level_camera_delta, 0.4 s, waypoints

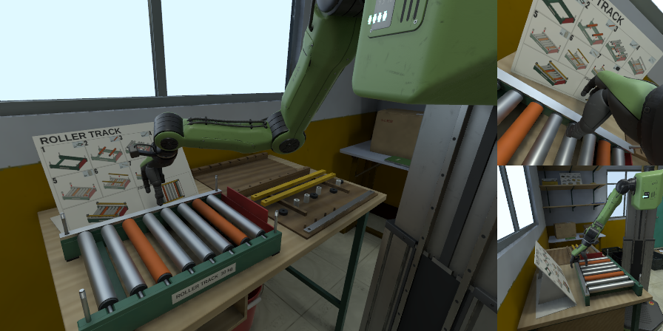R -253 332 652, 0 100 -2, -62 2 78, 52, tips 15 1 124, 15 92 124, 6 44 75, -10 40 66. Base. Camera 445, 1 34 94, 100 -4 0

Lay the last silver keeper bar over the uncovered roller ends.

R500475500502500502473t501519483i502480483m500499500r500500499 B500500500
